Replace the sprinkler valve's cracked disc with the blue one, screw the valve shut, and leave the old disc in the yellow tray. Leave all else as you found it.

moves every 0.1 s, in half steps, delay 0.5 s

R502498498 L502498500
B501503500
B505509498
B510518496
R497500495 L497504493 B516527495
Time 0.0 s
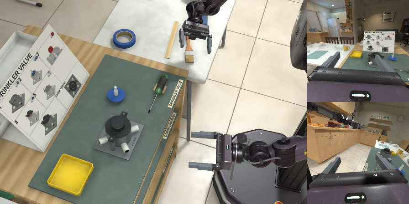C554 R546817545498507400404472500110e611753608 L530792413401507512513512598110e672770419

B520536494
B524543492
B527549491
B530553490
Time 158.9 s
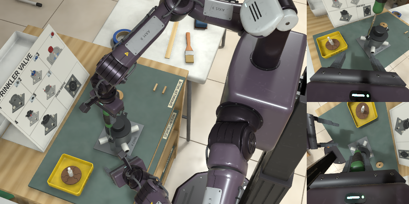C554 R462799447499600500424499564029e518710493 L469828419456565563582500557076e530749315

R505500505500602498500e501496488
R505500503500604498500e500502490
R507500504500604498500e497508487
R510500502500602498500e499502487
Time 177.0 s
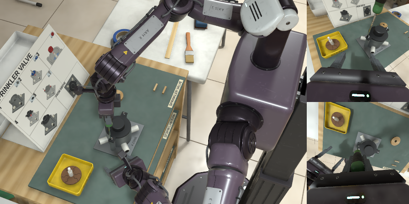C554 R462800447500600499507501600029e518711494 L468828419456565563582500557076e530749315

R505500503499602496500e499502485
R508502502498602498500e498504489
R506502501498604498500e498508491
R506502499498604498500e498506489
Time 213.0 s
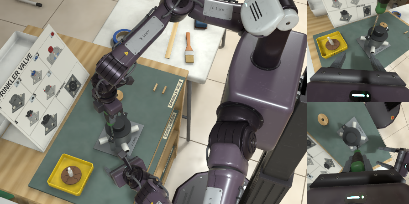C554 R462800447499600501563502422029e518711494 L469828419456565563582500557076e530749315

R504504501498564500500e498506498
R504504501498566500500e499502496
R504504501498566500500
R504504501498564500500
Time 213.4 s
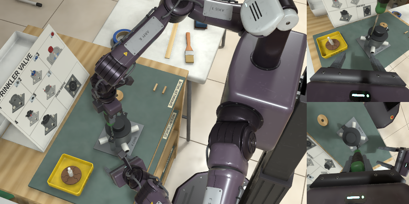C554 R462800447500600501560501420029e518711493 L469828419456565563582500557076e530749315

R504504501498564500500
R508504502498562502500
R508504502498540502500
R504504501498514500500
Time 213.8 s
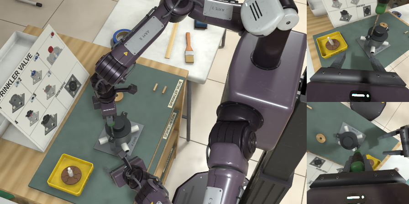C554 R462800448500600501517501401029e518711493 L469828419456565563582500557076e530749315

hold
hold
R504492501e501488488
R504482501498498500500e504478491
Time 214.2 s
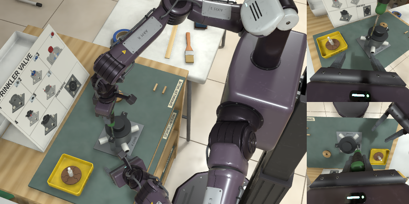C554 R463800448499600501472501404029e517714495 L469828419456565563582500557076e530749315

R502478500500482500500e506474489
R504484501500462500500e506476489
R504490499500440502500
R504494501498424502500
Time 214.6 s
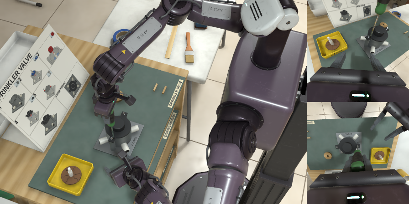C554 R463800448500600501470501405029e517715495 L469828419456565563582500557076e530749315

R502498500498416500500
R500498498500414500500
R505498497500414502500
R504496501498414502500
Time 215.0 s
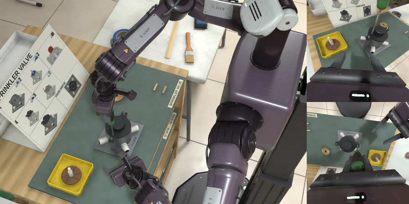C554 R462797447500600500490500401029e519709494 L469828419456565563582500557076e530749315

R504498501498414500500
R506498499500412502500
R506498499500412502500
R503496503498414500500
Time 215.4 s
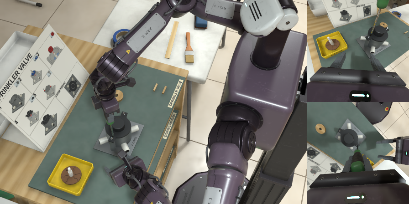C554 R462796447500600499551499414029e520705492 L468828419456565563582500557076e530749315

R502498502498414500500e502496490
R503498505498414502500e499502496
R505498505498412502500e497508497
R505498503500414502500e497510497
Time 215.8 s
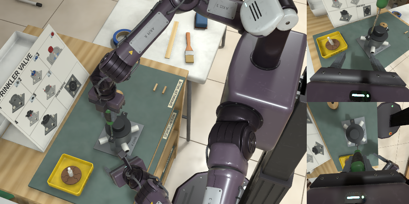C554 R463796446500600498590499456029e521701491 L469828419456565563582500557076e530749315

R506498501500420502500
R504498501500430500500e500502490
R502498502500450500500
R501498504498470500500
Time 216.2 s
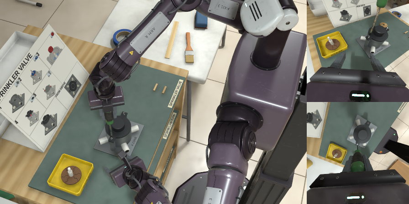C554 R463796447502600497596499529029e522699490 L469828419456565563582500557076e530749315

R503498503500486500500
R506498501500496502500
hold
hold
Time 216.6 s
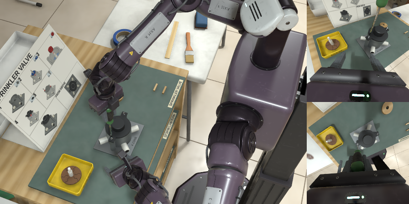C554 R463796447503600498565500576029e522699489 L469828419456565563582500557076e530749315

R504498501500488500500e495510493
R503498503500474500500
R503498503500454500500e496508491
R503498503500434500500e496510491
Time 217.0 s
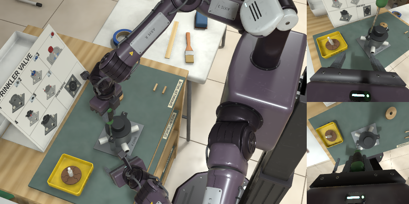C554 R463796447502600498558500582029e522699489 L468828419456565563582500557076e530749315

R503500503500420500500e496510489
R503500505500412500500e496510491
R503498505500408500500e498506491
R503498503500406502500e498506491
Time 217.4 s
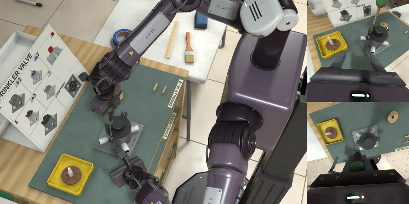C554 R463796447503600498546500589029e522699489 L468828419456565563582500557076e530749315

R503498503500406502500e500502492
R502498502500406500500e498506491
R502498502500408500500e497506493
R502500502500408500500e497508495
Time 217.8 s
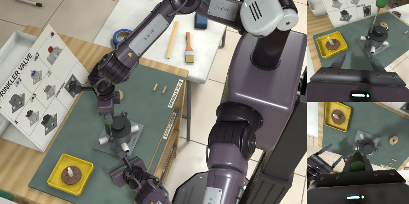C554 R463796447504600500485500599029e522700489 L469828419456565563582500557076e530749315

R500500502500406500500e499506496
R502498502500406500500e501500496
R502498500500406500500e502498498
R500498502498408500500e498504500
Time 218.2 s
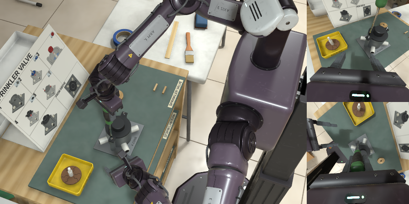C554 R463796448502600502430500572029e522701488 L469828419456565563582500557076e530749315

R502500500500416500500
R502500500500426500500
R504498501500444500500
R506496501500466502500
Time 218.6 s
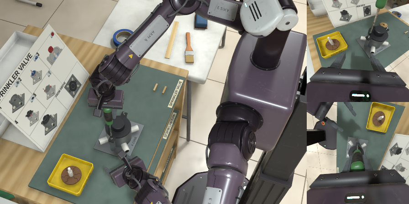C554 R462797448500600503400500500029e522701488 L468828419456565563582500557076e530749315

R506498501500484502500
hold
R503498503
hold
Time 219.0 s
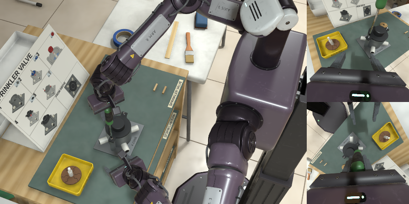C554 R462797448499600503415500448029e522699488 L469828419456565563582500557076e530749315

hold
R504500501
R503502503
R503506503
R503508503
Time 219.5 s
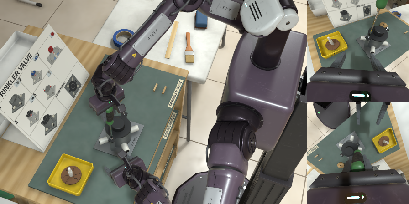C554 R462797448498600502424500434029e523697488 L469828419456565563582500557076e530749315

R504510501
R504508501500506500500
R502506500498542498500
R504506501498582498500
R506506501498600500500
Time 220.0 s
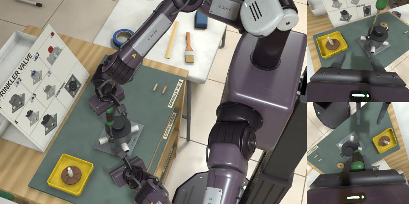C554 R462798448498600502424500435029e523698488 L469828419456565563582500557076e530749315

R508506502498604502500
R506506501498606500500
R506506501498606500500
R506506501498604500500
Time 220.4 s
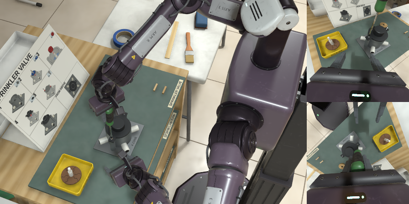C554 R462799448498600503416500445029e522700488 L469828419456565563582500557076e530749315

R506506501498604500500e493526505
R505506497500604500500e498514500
R504504499500604500500e499504496
R504504499500604500500e498504498
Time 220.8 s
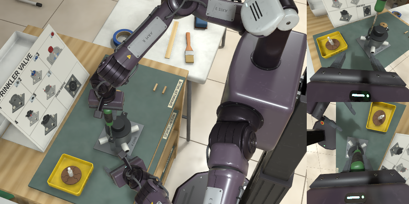C554 R462799448501600504402500519029e520706489 L469828419456565563582500557076e530749315

R504504499500604500500e499508504
R504504499500604500500e499508506
R504504499500604500500e498508508
R504504499500606500500e499506506
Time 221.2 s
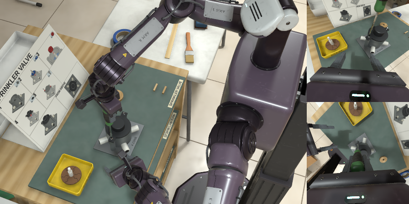C554 R463799448503600502436500577029e518710491 L469828419456565563582500557076e530749315

R504504499500606500500e499506506
R504504499500604500500e497510503
R504504499500604500500e499508506
R504504499500604500500e500504502
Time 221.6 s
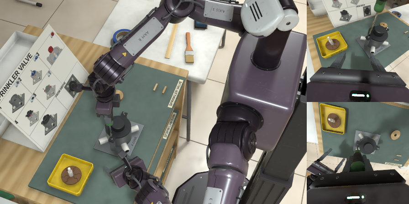C554 R463799448504600500519500598029e518710492 L469828419456565563582500557076e530749315

R500504502498604498500e500506502
R500504502498604498500e498508500
R504504501500604500500e498510502
R504504501500604500500e498508500
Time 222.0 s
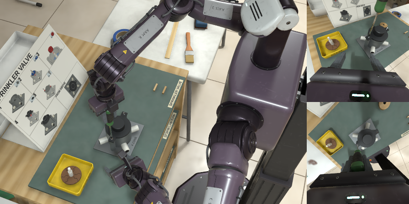C554 R463799447502600498583500556029e518711494 L469828419456565563582500557076e530749315

R503504503498596500500e499500496
R502504502498560498500
R503504503498522498500
hold
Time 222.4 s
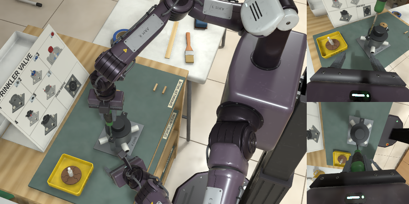C554 R462799447500600497598500480029e518711496 L469828419456565563582500557076e530749315

hold
R506494501
R506488499500494500500
R506488499500456500500e504482489
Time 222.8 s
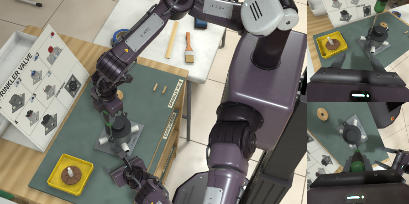C554 R462799447498600498567500426029e518711496 L469828419456565563582500557076e530749315

R506492499500416500500e506474481
R506496501500400500500e507474479
R504498501500398500500
R506498501500398502500
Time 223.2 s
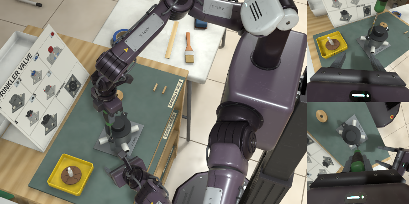C554 R462799447498600498565500424029e518711496 L469828419456565563582500557076e530749315

R505498503500398502500
R505498503500398500500
R505496503500398500500e501498484
R503496503500396500500e498506489
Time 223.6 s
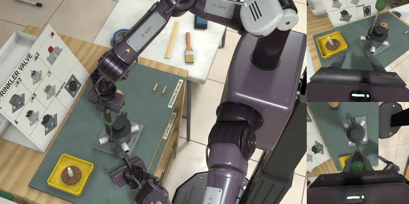C554 R462798447500600497594499467029e520706494 L469828419456565563582500557076e530749315

R503498503500396500500e498506489
R503500503500396500500e498508489
R505500503500396500500e498508491
R503498507498398500500e498506491
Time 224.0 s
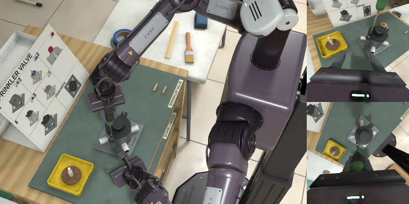C554 R463798447502600497590499543029e522701490 L469828419456565563582500557076e530749315

R501498506498398500500e498506491
R503498503500396502500e497508493
R505498503500396502500e498504491
R503498503500396500500e500502492
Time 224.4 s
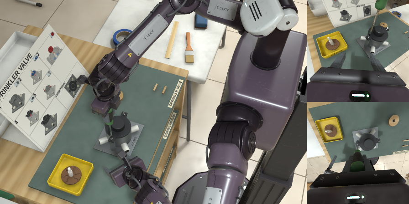C554 R463798447503600499533499594029e521701489 L469828419456565563582500557076e530749315

R500498500500398500500e500502492
R500498500500398500500e499504494
R502498502500396500500e498506500
R501498504498396500500e500502502
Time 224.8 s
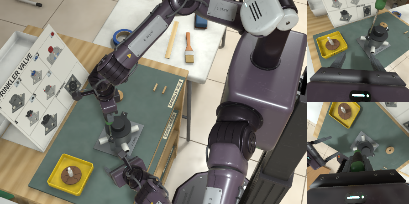C554 R463798448503600501457500590029e521702488 L469828419456565563582500557076e530749315

R502498500500396500500e503496497
R500498500500398500500
R502498498500404500500
R502496500500440500500
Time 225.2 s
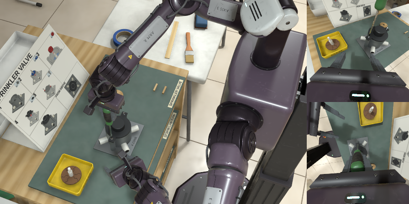C554 R462798448501600503406500534029e521702488 L469828419456565563582500557076e530749315

R504498501
hold
R503498503500500500500
hold
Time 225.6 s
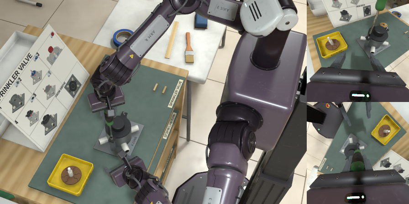C554 R462798448499600503410500457029e522700488 L469828419456565563582500557076e530749315

hold
hold
R503500503
R503508503
